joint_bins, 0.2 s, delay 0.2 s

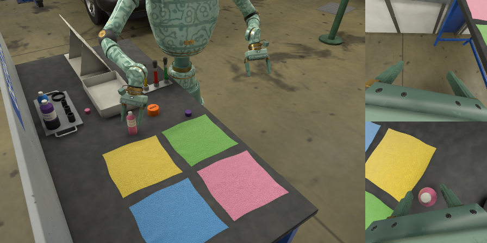R joints 44 41 -52 76 51 -80 89, 572 -389 79, 42 -27 -86, -56 -83 -1, 70. L joints -18 42 -5 128 36 -71 52, 381 328 108, 64 0 -77, 0 -100 0, 110. Torso joints 431. Base. Camera 1547 -421 885, -73 20 -65, 26 96 0

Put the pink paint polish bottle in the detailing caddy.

127 127 127 127 125 129 129 161 128 128 128 128 128 128 128 255 128 128 128 128
